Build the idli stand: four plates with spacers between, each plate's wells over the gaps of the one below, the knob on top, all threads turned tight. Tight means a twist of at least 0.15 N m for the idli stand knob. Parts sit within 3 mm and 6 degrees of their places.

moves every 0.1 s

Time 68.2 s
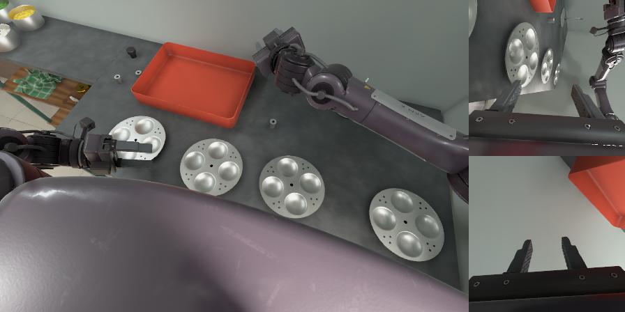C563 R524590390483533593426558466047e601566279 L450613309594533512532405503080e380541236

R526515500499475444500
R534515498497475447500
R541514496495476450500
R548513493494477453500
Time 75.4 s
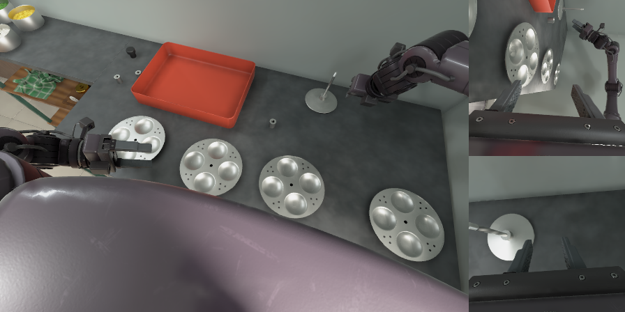C563 R598624370515586548596500471046e615537272 L450613309594533512533405503080e379541236

R474491496500497500500
R467492502500496500500
R465494508500497500500
R469496510500497500500
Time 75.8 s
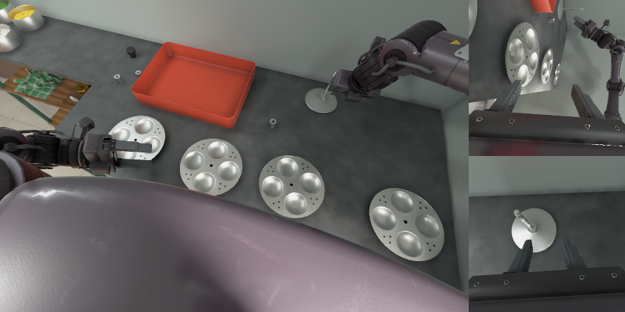C563 R584622372512586549597500476046e611536276 L450613309594533512533405503080e379541236

R475498509
R484499505500498501500e489499511
R493498502
R499498500
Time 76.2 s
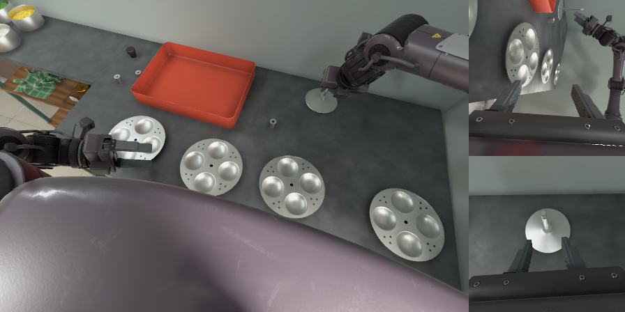C563 R578621374510586549598501478046e607535280 L450613309594533512532405503080e379541236

hold
hold
hold
R501500502500500500488
R502502505
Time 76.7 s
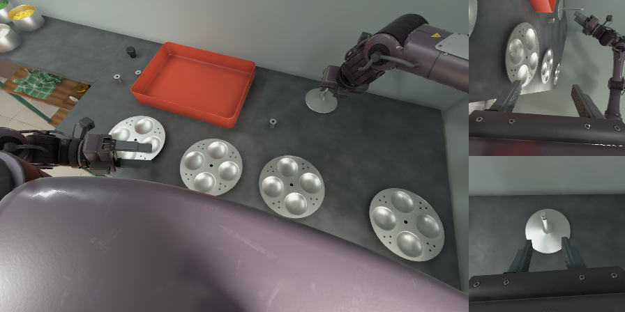C563 R578621375510586549598501478046e607535280 L450613309594533512533405503080e379541236

R503504508
R503505511
R504505514500500499500
R504505515500500499466
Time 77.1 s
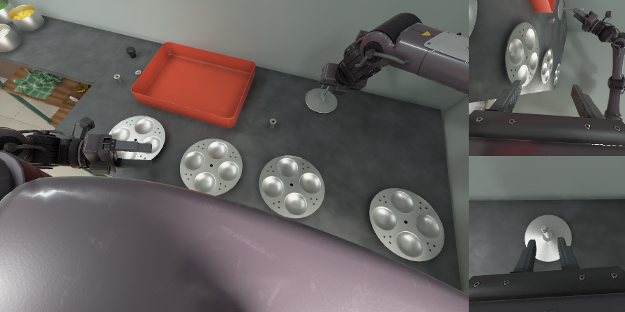C563 R579624380511587549598500478034e603537283 L450613309594533512533406503080e379541236

R504505513
R504504510
R502502506
R502502503
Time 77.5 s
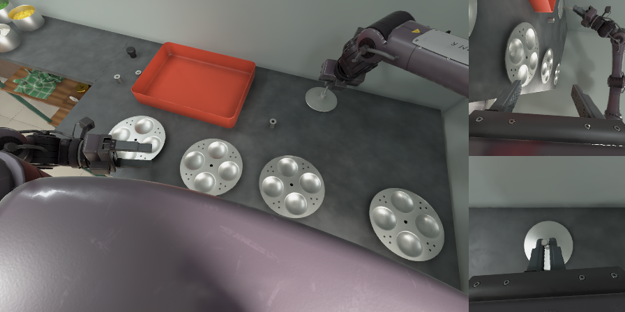C563 R580625385511587549598500478008e599539286 L450613309594533512532405503080e380541236

hold
R501502500
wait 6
R500501498
R499499496
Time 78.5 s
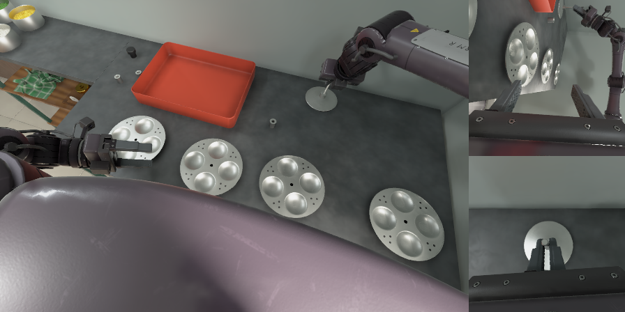C563 R580625386511586549598500478007e599539286 L450613309594533512532405503080e379541236

R498496492
R497494488
R496494486 L500499498
R495495485
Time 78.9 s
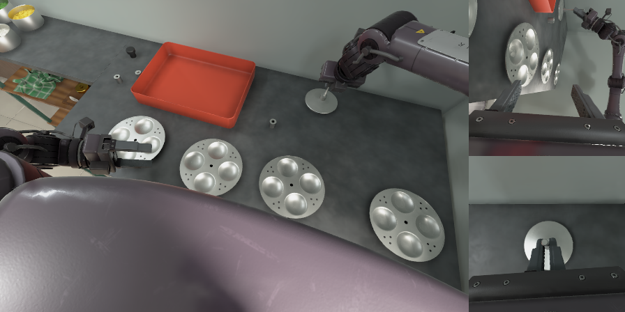C563 R579624381511587549598499478007e602538284 L450613309594533512533405503080e379541236

R496499486
R497502488
R498503491
R499503494
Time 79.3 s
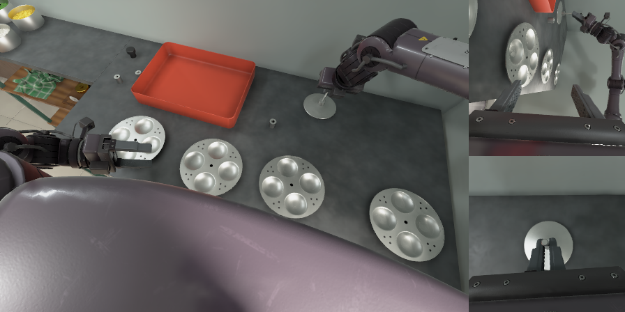C563 R577625377511587549598500478007e604538282 L450613309594533512533405503080e379541236

R500502496
hold
hold
R500502498
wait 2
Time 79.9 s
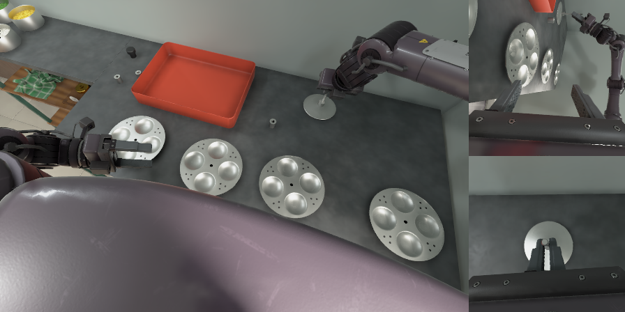C563 R577625376511586549598500478007e605538282 L450613309594533512533405503080e379541236

L501495491
R500502498500500500539 L501490481
R500501498 L502484467
R500500498499500500500 L503478455
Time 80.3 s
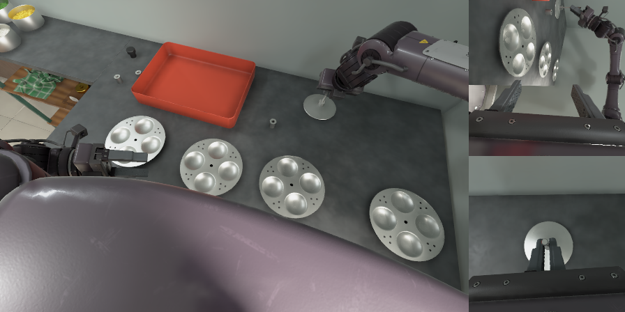C563 R577625376511586549598500478007e605538282 L450608299594533512533406503080e382536228

L502477453e521459469
L501480461e519452486
L500492484e505467506
R500499500 L499505510e490495520
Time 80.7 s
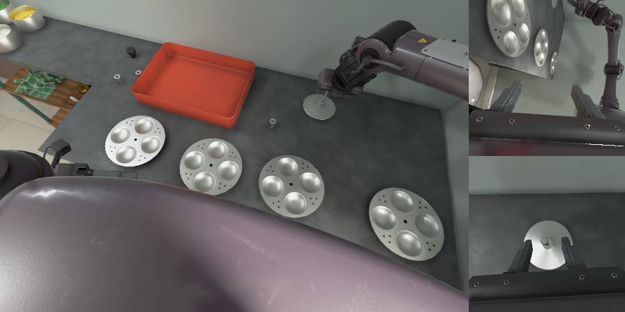C563 R577625377511587549598500478046e604538283 L450602288594533512533406503080e389518222

R500497499 L497517533
R499494498 L495524546
R499488495 L497522543500499500500
R500482492 L499516533
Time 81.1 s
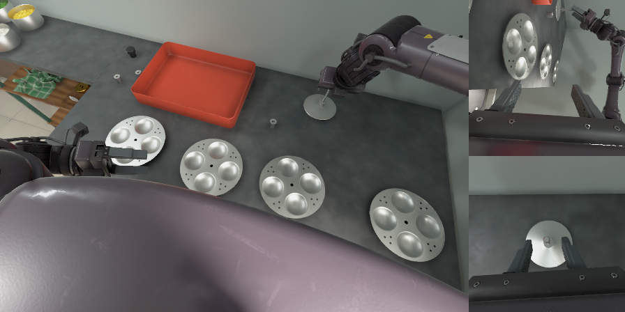C563 R577622375511587549598499478046e606536281 L449611305594532512532405504080e381530236

R500475490 L500509518
R498472488e504483494 L500503506
R491477486500498500500
R482485483500495500500 L500500499
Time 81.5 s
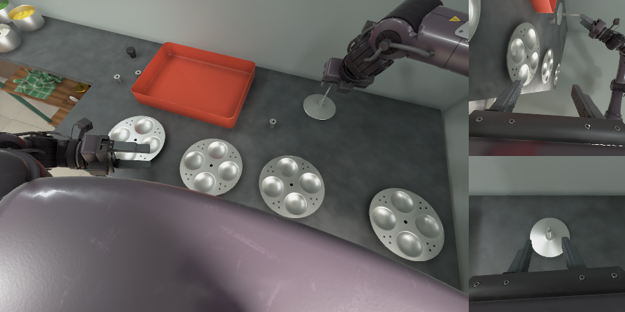C563 R574612370510586549598500480046e608530278 L449613309594533512532405504080e378533241

R470499480499491500500 L500500500
R460510477499488500500
R452517474500486500500
R450519473500485500500
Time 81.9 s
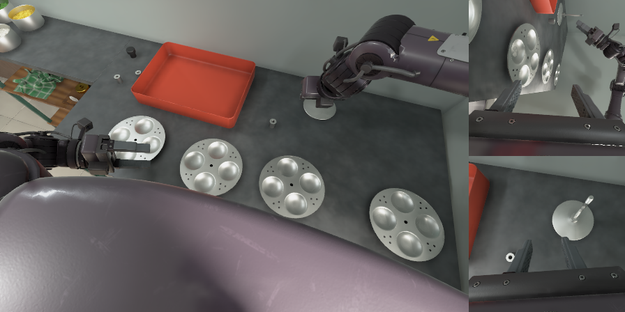C563 R555616359501587550600499499046e608531278 L449613309594533512532405504080e379533241

R451519473500484501500
R453518474500485501500e490507510
R463515479501489500500
R474510485501492500500
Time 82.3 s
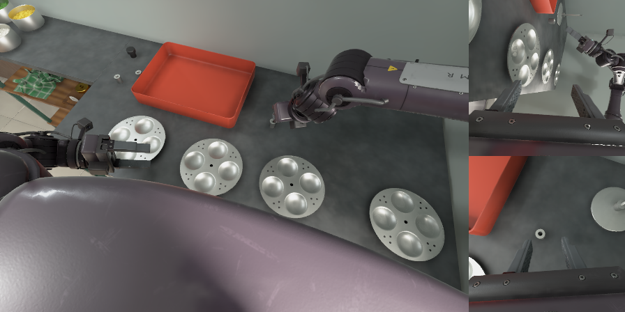C563 R537624349491586549598499519046e605534282 L449613309594533512532405504080e379533241

R487505492
R496501497
hold
hold
R501499499500499500500
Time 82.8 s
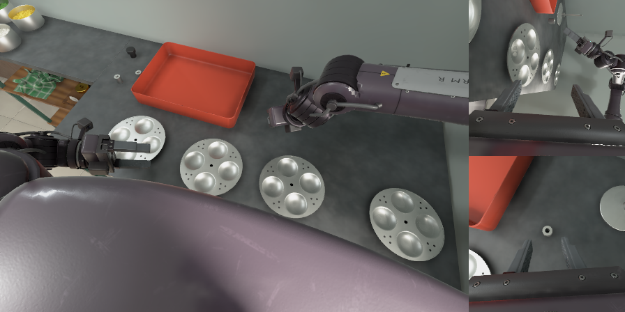C563 R535625348490586549598499521046e604535283 L449613309594533512532406504080e379533241

hold
hold
L500499500
hold
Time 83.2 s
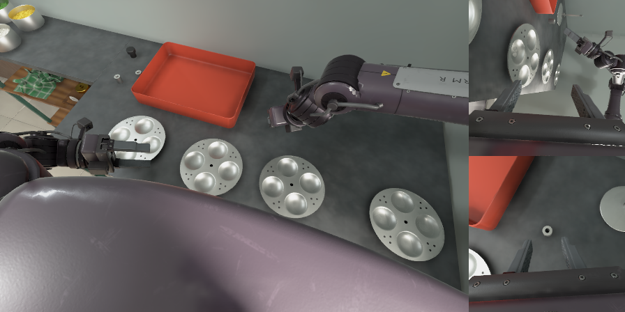C563 R535625348490586549598499522046e604535283 L449613309594533512532405504080e379533241

hold
hold
R500503501 L502505498500499499500
R500508504 L504511496500498498500
R499515508 L506519496501496496500
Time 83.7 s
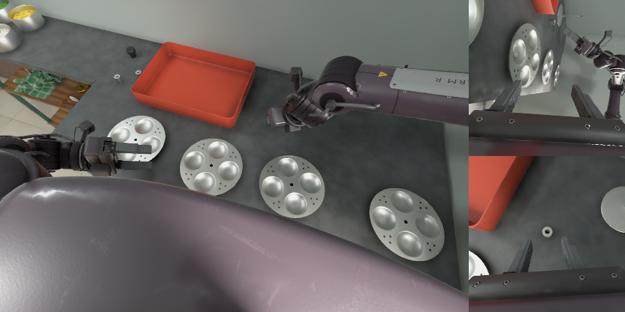C563 R535626349490586549598499522046e603536283 L449616309594531514531405504080e378534242

R499519511 L507524496501495494500e497521506
R498515508500499501500 L507519496501495495500e497518503
R499509504 L506512497501497497500
R500506502 L505508497501498499500
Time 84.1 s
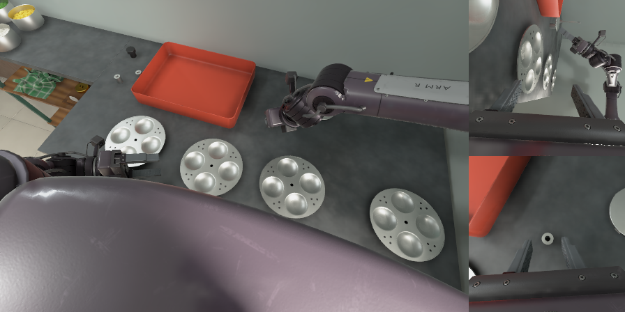C563 R534633353489587549597500522046e601540285 L452624308595524520523403505080e378541244

R500506501 L504508498500498499500
R500505502 L503510500500498499500e498503514
R500506503 L502511502501498499500
R500507503 L505509499501498498500e498488559
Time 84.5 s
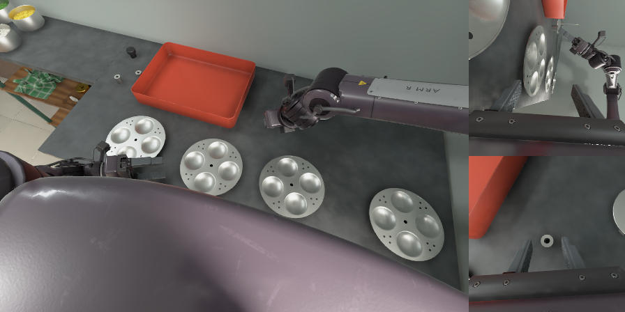C563 R534636355489587549597500522046e599542286 L453629308595522523521402505080e377543248

R500509502 L510508498501497497500e501489584
R500511503500500500460 L517511497500497495500e510507586
R500511502500500500460 L520508499500497495500
R500509501500500500460 L517502501500498497500
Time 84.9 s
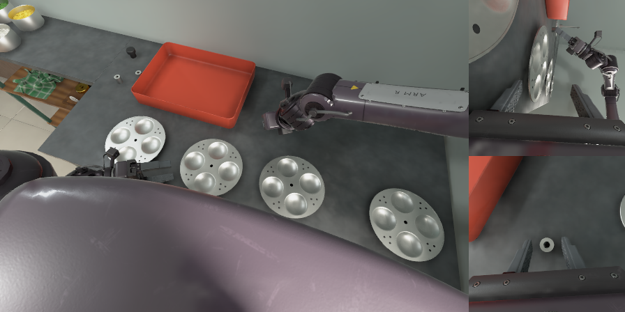C563 R533641356489587549597500522046e598545286 L458633308595518526517402505077e379543277

R500506499 L519501503
L523501504
R503501501500500500466 L523500505
L522501505500500499460
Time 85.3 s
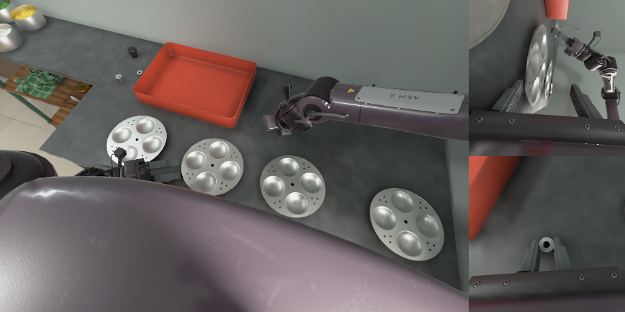C563 R534643357489587549597500522020e598546288 L463633310595518527517402505076e380545281

L519501505500500499460
L514501503500500499460
L512501503500500500500
L511501503500501501500
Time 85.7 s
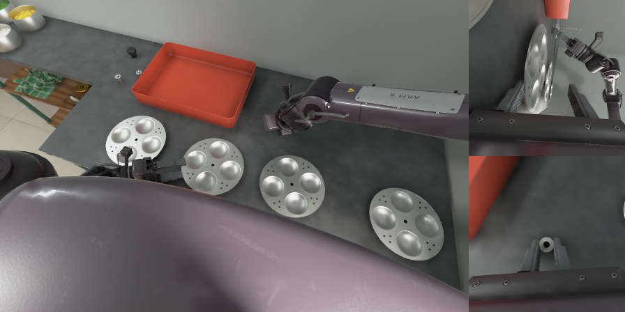C563 R533643357489587549597500523020e598546288 L468634311594518528517402506061e381546284

R501500499500500500500 L505499500500501503460
L501499498499500504460
R500498498 L500499498499500504467e498495494
R500493498 L501499500499500503500e498496497
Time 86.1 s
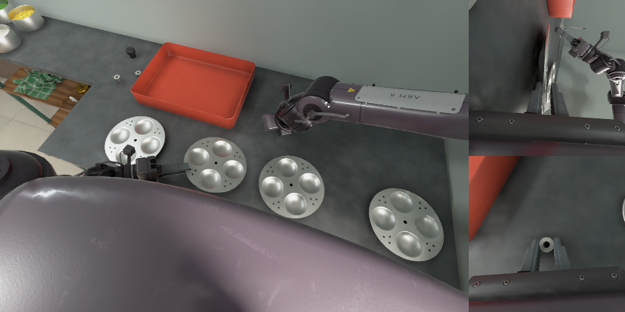C563 R533643356489587549597500523020e597546287 L469634311593523527522403507003e379544280

R501485499 L502500500e499498498
R502477499e502495500 L501501499500500502500e500499501
R507470501500501500500e506485497
R516467503500503500500e508479494 Le499500501
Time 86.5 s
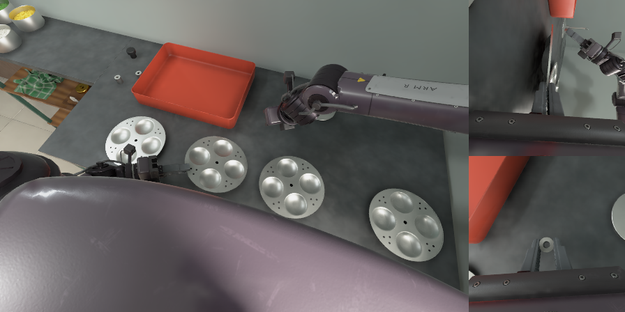C563 R535634357489587549598500522020e599541286 L469634311593525527524403507002e379544279

R527465505500505500500e514480488 L501498499
R539463508500507500500e517480485 L501496499
R547463509500508500500 L500490499501500498500e498497499
R549462510500509500500 L500483499502500496500e498495499
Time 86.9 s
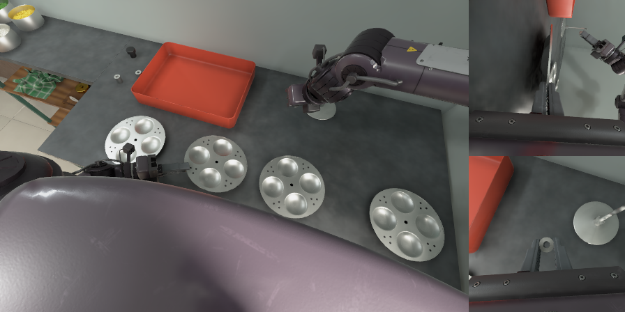C563 R550618360494587549599500512020e607532279 L469632311593524527523403507001e379542278

R550462511500509500500 L500476499502499493500
R549463511500509500500 L500470499502499491500
R543467509500508500500 L506469502503499492500
R535474506500506500500 L516473507503497493500
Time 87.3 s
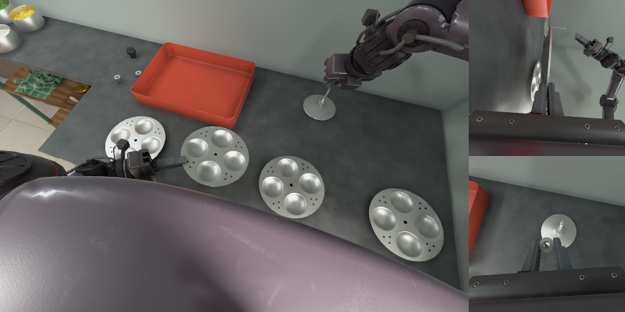C563 R571602366500587550600500499020e613525272 L470621312595513529513401504001e378539275

R523483504500504500500 L530480514502494494500
R511491502 L544485521501492496500
R504498500 L551488524501491497500
L553490525502490498500
